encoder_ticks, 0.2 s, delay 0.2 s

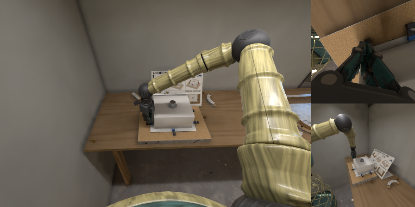R joints 113 35 45 108 -79 -55 -155, 708 -169 952, 0 0 -100, 59 -81 0, 3. Torso joints 753. Base. Head -19 41. Camera 130 -28 1609, 71 -24 -66, -32 -95 0
3336,2451,2557,3272,1150,1418,286,3,753,0,0,2048,1833,2517

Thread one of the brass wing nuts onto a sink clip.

3312,2448,2556,3244,1143,1428,270,0,753,0,0,2048,1834,2518
